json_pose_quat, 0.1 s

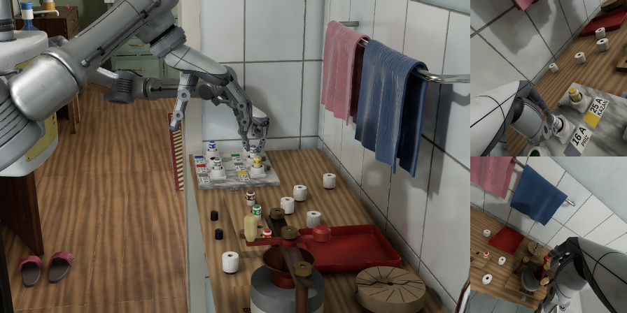R 536 -289 1168, 0 0 -100, 100 0 0, 104, tips 9 -10 133, 25 112 135, 7 113 135, -11 113 131. L 612 468 855, 0 0 -100, -97 23 0, 7, tips 16 -33 134, 17 -64 135, 7 -48 68, -12 -47 60. Base. Camera 625 -1321 1492, -4 94 -35, 100 4 0
{"right": {"position": [0.536, -0.289, 1.168], "rotation": [0.001, -0.707, -0.707, 0.001], "gripper": 0.104, "thumb": [0.009, -0.010, 0.133], "index": [0.025, 0.112, 0.135], "middle": [0.007, 0.113, 0.135], "ring": [-0.011, 0.113, 0.131]}, "left": {"position": [0.612, 0.468, 0.855], "rotation": [0.002, 0.621, -0.784, -0.001], "gripper": 0.007, "thumb": [0.016, -0.033, 0.134], "index": [0.017, -0.064, 0.135], "middle": [0.007, -0.048, 0.068], "ring": [-0.012, -0.047, 0.060]}, "base": [0.000, 0.000, 0.000]}

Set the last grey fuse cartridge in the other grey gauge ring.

{"right": {"position": [0.536, -0.288, 1.169]}, "left": {"position": [0.611, 0.468, 0.850], "gripper": 0.000, "thumb": [0.019, -0.053, 0.127], "index": [0.021, -0.046, 0.128]}}
